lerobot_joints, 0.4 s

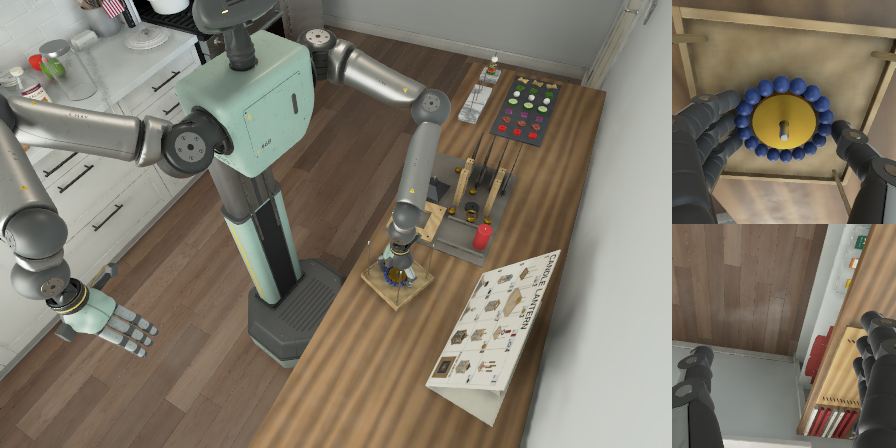R joints 40 139 -49 121 -71 31 67, 202 -593 423, 1 0 -100, 91 41 1, 126, tips 0 -75 145, 23 74 147, 0 74 147, -23 74 147. L joints 82 12 -123 85 -55 -6 -27, 483 65 38, 0 1 -100, 98 -20 0, 85, tips 0 52 145, 23 -46 146, 0 -51 146, -23 -47 148. Torso joints 926. Base. Camera 792 -538 1188, -41 45 -80, 78 62 -6
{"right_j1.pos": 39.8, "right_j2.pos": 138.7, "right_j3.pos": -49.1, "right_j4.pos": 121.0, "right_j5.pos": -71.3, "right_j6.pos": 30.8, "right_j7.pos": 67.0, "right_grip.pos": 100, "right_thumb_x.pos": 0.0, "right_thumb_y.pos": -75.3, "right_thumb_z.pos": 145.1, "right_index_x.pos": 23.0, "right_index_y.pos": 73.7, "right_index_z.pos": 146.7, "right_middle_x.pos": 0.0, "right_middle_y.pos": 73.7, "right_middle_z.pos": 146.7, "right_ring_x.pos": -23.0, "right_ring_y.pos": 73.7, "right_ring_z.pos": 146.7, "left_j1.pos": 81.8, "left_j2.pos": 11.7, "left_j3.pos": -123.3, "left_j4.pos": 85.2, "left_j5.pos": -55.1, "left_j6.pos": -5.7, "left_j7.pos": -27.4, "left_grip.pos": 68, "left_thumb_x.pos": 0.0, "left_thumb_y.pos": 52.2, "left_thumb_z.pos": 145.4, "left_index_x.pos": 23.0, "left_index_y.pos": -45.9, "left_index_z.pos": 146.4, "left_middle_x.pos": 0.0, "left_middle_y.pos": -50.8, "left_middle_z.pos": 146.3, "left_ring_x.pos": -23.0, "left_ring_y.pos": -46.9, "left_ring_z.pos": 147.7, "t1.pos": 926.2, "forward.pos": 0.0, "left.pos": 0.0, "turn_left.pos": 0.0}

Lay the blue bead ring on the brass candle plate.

{"right_j1.pos": 39.8, "right_j2.pos": 138.7, "right_j3.pos": -49.1, "right_j4.pos": 121.0, "right_j5.pos": -71.3, "right_j6.pos": 30.7, "right_j7.pos": 67.0, "right_grip.pos": 100, "right_thumb_x.pos": 0.0, "right_thumb_y.pos": -75.3, "right_thumb_z.pos": 145.1, "right_index_x.pos": 23.0, "right_index_y.pos": 73.6, "right_index_z.pos": 146.8, "right_middle_x.pos": 0.0, "right_middle_y.pos": 73.6, "right_middle_z.pos": 146.8, "right_ring_x.pos": -23.0, "right_ring_y.pos": 73.6, "right_ring_z.pos": 146.8, "left_j1.pos": 81.4, "left_j2.pos": 11.8, "left_j3.pos": -123.2, "left_j4.pos": 84.9, "left_j5.pos": -55.2, "left_j6.pos": -5.9, "left_j7.pos": -27.7, "left_grip.pos": 56, "left_thumb_x.pos": 0.0, "left_thumb_y.pos": 45.2, "left_thumb_z.pos": 145.4, "left_index_x.pos": 23.0, "left_index_y.pos": -42.9, "left_index_z.pos": 146.4, "left_middle_x.pos": 0.0, "left_middle_y.pos": -43.8, "left_middle_z.pos": 146.3, "left_ring_x.pos": -23.0, "left_ring_y.pos": -46.3, "left_ring_z.pos": 147.8, "t1.pos": 926.3, "forward.pos": 0.0, "left.pos": -0.1, "turn_left.pos": 0.0}
